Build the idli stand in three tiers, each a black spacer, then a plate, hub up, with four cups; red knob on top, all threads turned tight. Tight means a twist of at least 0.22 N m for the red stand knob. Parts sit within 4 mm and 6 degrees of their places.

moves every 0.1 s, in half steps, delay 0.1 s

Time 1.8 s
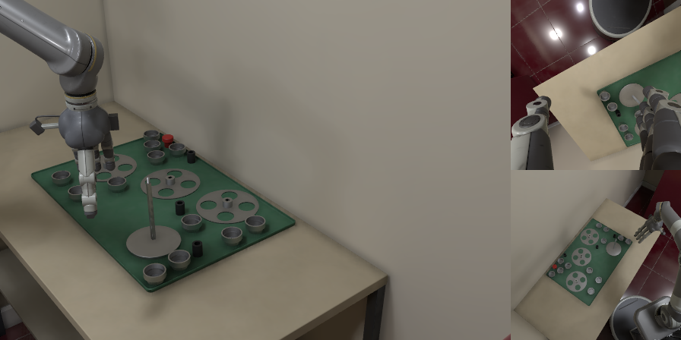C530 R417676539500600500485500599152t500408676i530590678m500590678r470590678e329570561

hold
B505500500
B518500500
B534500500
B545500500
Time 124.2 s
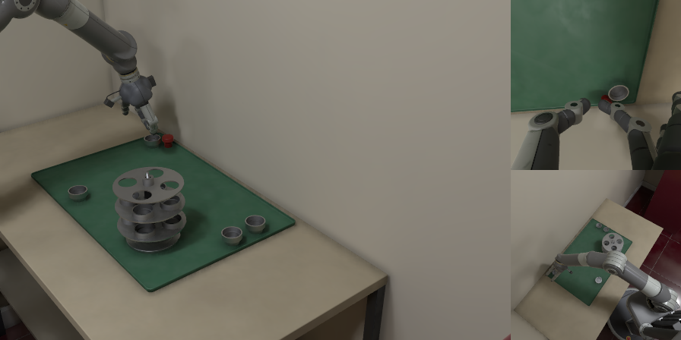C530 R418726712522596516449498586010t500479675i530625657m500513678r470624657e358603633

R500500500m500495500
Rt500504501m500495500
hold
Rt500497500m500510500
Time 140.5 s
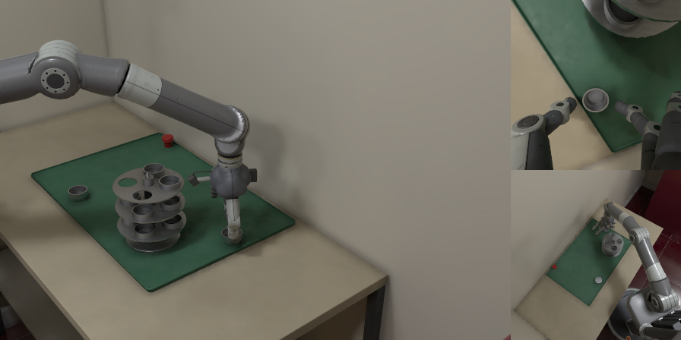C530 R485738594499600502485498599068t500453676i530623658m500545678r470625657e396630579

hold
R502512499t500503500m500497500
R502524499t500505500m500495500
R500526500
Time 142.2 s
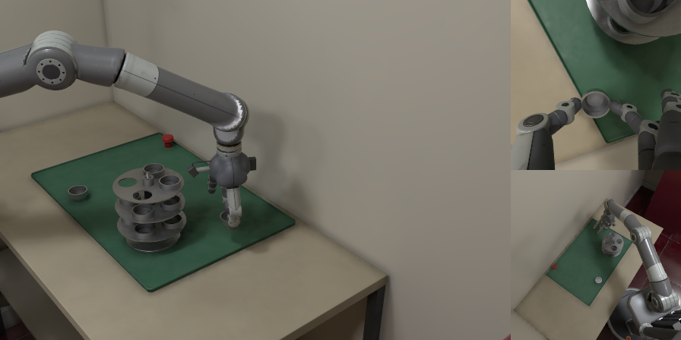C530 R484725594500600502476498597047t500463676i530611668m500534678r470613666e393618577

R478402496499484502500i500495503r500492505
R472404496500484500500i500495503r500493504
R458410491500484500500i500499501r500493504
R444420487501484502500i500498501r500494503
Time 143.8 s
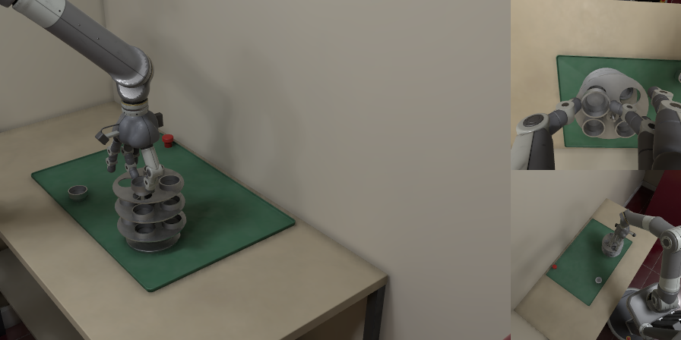C530 R432701585499600502438498578047t500463675i530596676m500534678r470594676e356572567

hold
hold
R500502500
R501506502
R501512502
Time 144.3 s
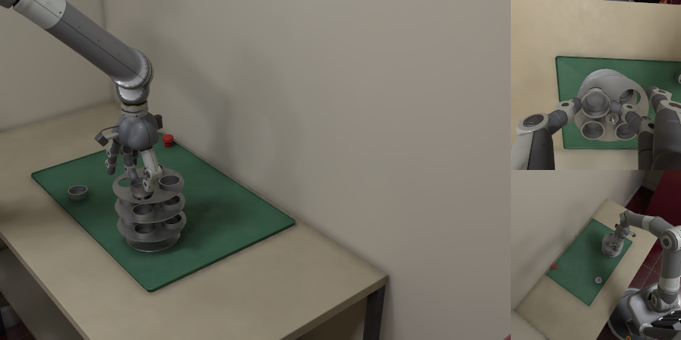C530 R432701585499600502438498578047t500463675i530595677m500534678r470594676e357572567

R500518500
R500520500
R500516500
hold
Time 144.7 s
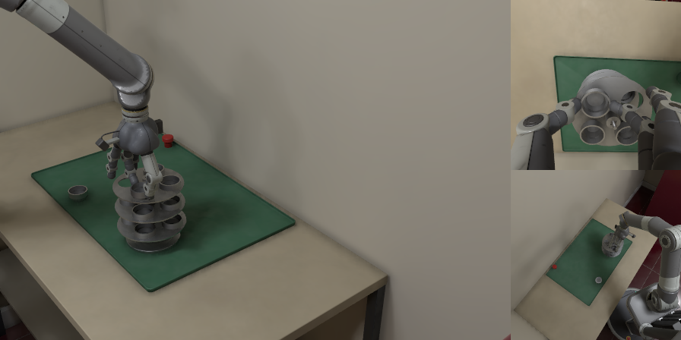C530 R433705585498600502438498578047t500463675i530595677m500534678r470594676e359574567

R500500500502500499500
Re499498504
hold
hold
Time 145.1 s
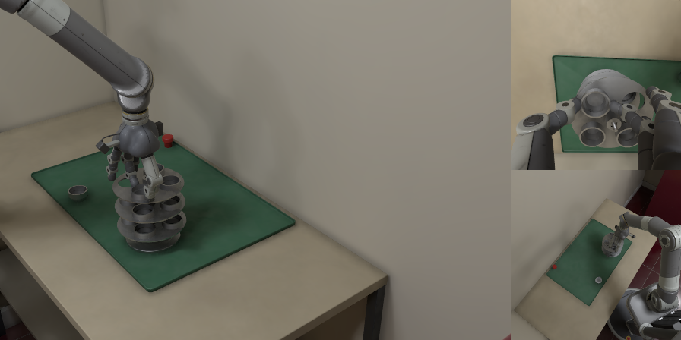C530 R433706585499600502438497578047t500463675i530594677m500534678r470594676e359574568

R499502498t500512498m500483496
R499502498t500504499m500494499
Rt500499500m500501500
R501496502t500498500m500502500
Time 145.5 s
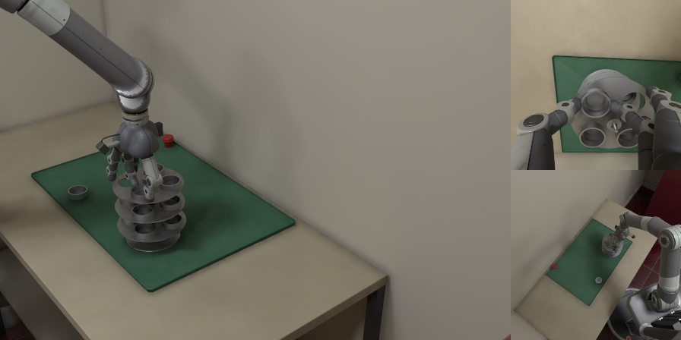C530 R433706585499600502438497578049t500463676i530594677m500535678r470594676e359574568

R497474503t500497500m500503500
R492450507500502500500t500496500m500503500
R477436521500506500500t500491500i500515492m500508500r500514493
R464438540498506501500t500493500i500522487r500520489
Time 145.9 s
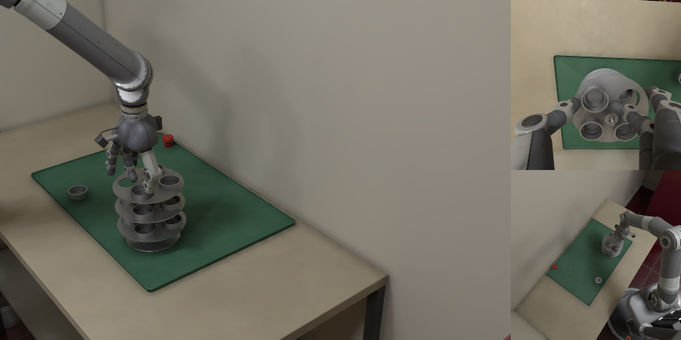C530 R431699586499600502439497579056t500459676i530595676m500538678r470595676e353569569

R448460557498506501500i500522486
R435488569501506502500i500515489r500515490
R430512573501508502500i500510492r500512491
R430526573500508500500r500509493
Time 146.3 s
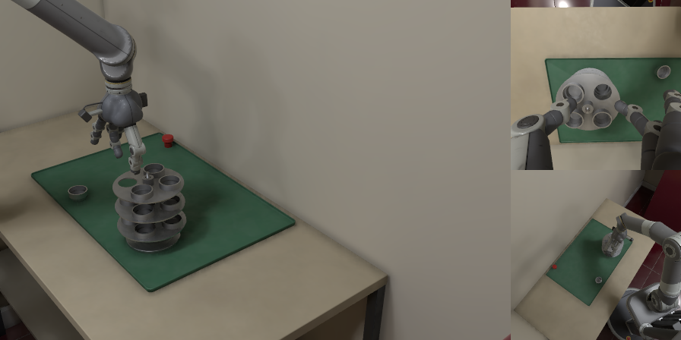C530 R419692600499600502443498582067t500454676i530619661m500544678r470618663e343564574

R431536572500506500500i500504497r500505496
R433542570501506502500
R436548567501508502500
R436550567500508500500
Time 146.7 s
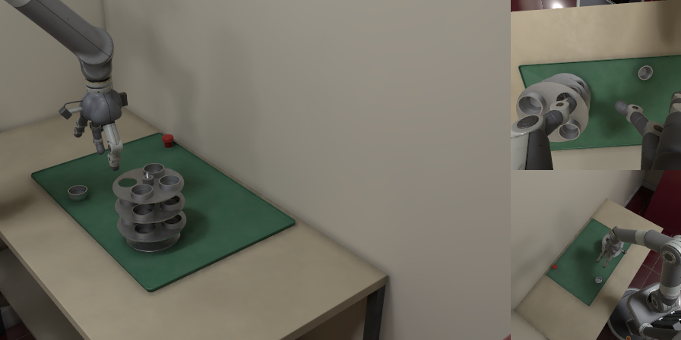C530 R404700615499600502448498585068t500453676i530625657m500544678r470624658e342564580

R436552567502506499500r500501499
R436554567502506499500
R439556564501508502500
R441558563500508500500
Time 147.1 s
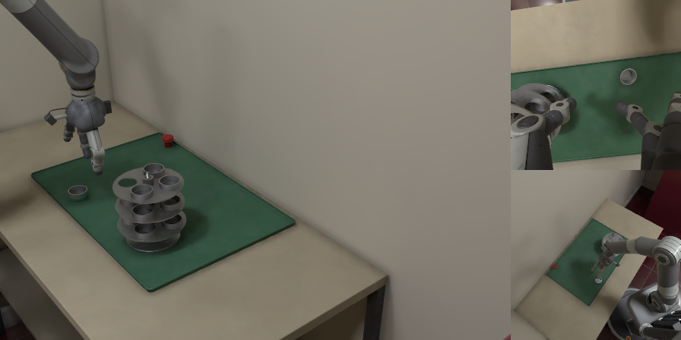C530 R390712630499600502453498588068t500453676i530625657m500544678r470623658e345567589

R442566559502506499500
R447570555502506499500
R458570543502506499500
R468568532500506500500r500502498
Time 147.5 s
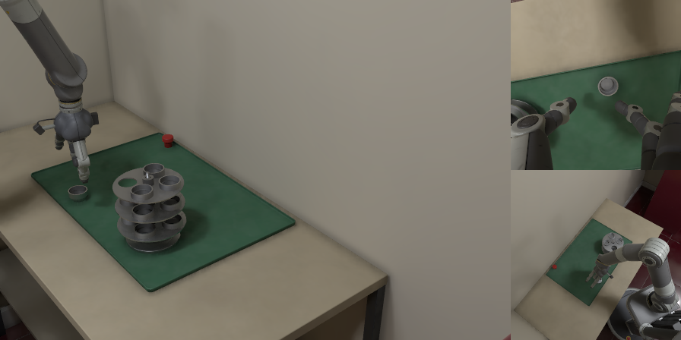C530 R378727642499600501458498591068t500453676i530625657m500544678r470623658e350574603

R480554518
R492536509
R499516502502500499500
hold
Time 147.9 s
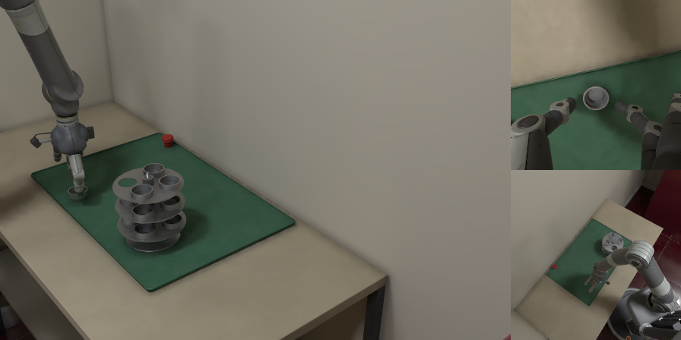C530 R374738646499600501460499592068t500453676i530625657m500544678r470623659e353579610

hold
R500512500t500504500m500496500r500502498
R502526499t500505500m500495500
R502526499m500495500
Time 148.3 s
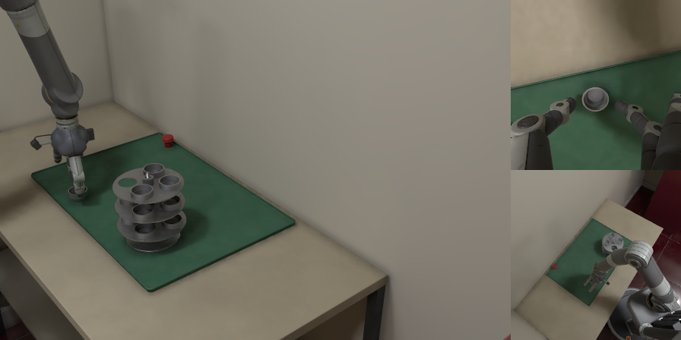C530 R374740646499600502460498592065t500455676i530625657m500543678r470622659e354581611

R500518500t500505500m500495500
R498508501t500505500m500495500
Rt500505500m500495500
R500500500t500505500m500495500
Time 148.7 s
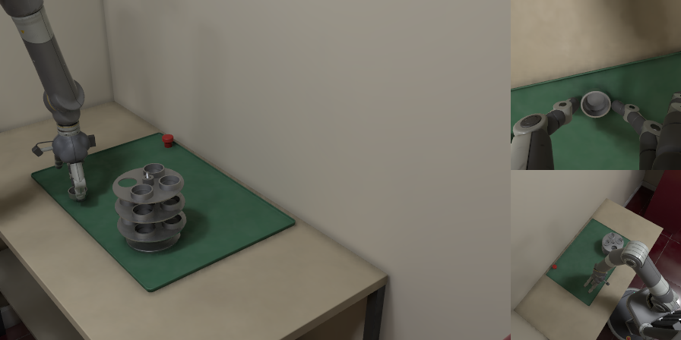C530 R374743646499600502460498592053t500460676i530625657m500537678r470622659e355582613

Rt500505500m500495500
Rt500502500m500495499r500502498
R501496498t500507498i500497503m500487496r500499500
R509478489500502500500t500513497i500493506m500478494r500495504
R521456479500506500500t500514496i500491507m500478493r500493505
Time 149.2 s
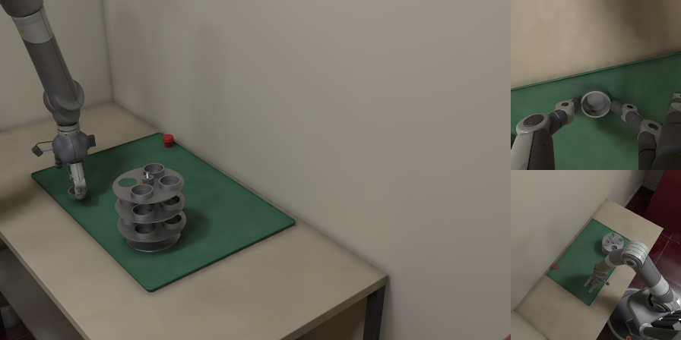C530 R375742646499600502460498592048t500462676i530623658m500534678r470619662e355581611

R537438462500510500500t500515496i500492506m500478494r500494504
R548428451500512500500t500516496i500492506r500496503
R555426446501514502500i500492505m500478494r500499500e476460432
R557428444501516502500i500492505r500501499e474466439
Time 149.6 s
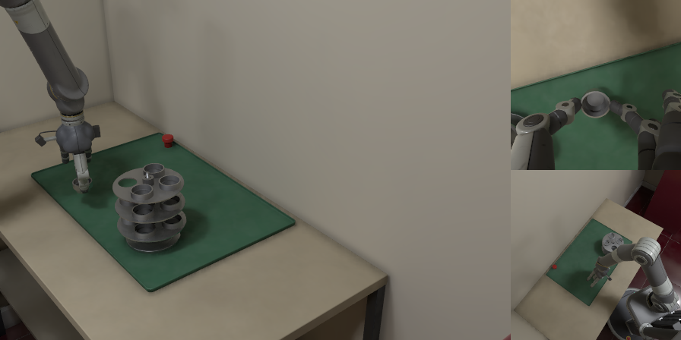C530 R383728637500600502467498594047t500463676i530613667m500533678r470607671e351572597

R557430444500514500500i500492505
R557430444498514501500i500492505r500503498
R558432441498514501500i500492505
R560434441500514500500
